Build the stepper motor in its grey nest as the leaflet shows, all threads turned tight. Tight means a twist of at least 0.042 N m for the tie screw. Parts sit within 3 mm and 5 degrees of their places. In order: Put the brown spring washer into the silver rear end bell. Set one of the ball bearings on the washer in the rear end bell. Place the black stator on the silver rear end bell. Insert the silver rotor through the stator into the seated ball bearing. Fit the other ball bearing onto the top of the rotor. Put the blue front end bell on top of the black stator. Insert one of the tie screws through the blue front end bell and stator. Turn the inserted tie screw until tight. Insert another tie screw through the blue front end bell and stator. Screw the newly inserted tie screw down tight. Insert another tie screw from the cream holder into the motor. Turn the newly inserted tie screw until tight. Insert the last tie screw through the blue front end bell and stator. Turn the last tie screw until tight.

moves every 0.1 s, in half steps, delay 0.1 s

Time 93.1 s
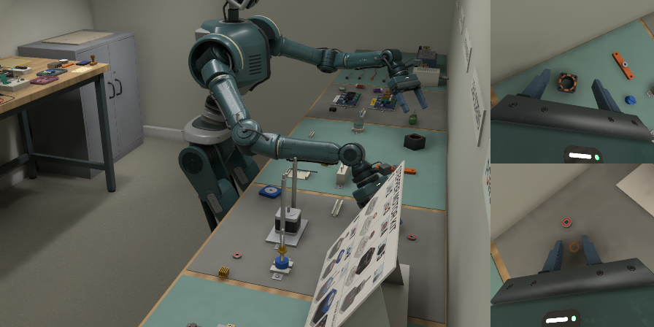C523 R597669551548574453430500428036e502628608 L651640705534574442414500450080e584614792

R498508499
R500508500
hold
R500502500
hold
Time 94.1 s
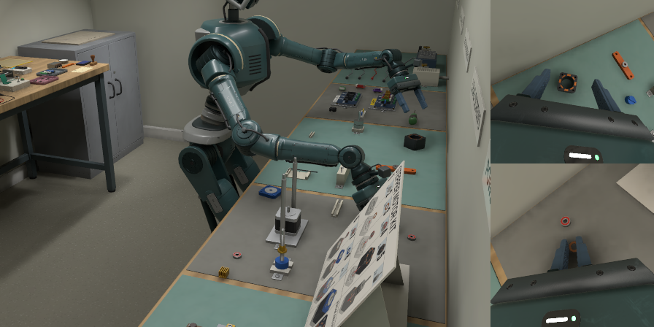C523 R597670551549574453430500428011e502629608 L651640705534574442414500450080e584614792

hold
hold
hold
R500502500500500500526
hold
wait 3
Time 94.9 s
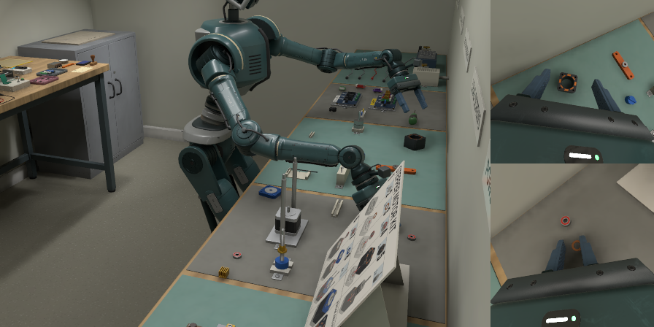C523 R597671551549574453430500428032e502629608 L651640705534574442414500450080e584614792

hold
R500500500
R500496500
R500490500
R497478501
R495470502
R494464504
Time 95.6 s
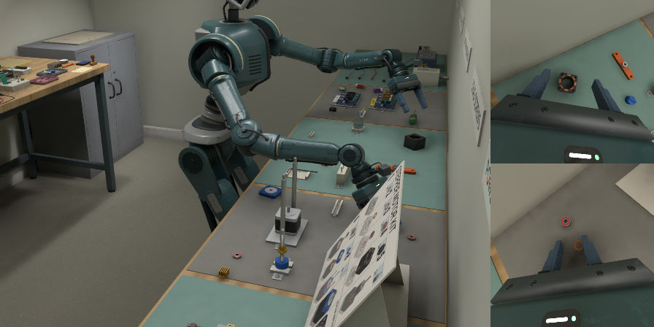C523 R597669551548574453430500428036e501629607 L651640705534574442414500450080e584614792

R494468504
R494476504
R495486502
hold
hold
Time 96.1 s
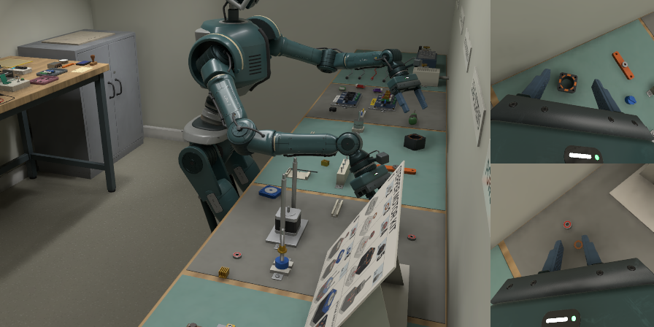C523 R595661552548574453430500428036e499627605 L651640705534574442414500450080e584614792

hold
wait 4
R501504498
R502512496
R501520492
R501526487
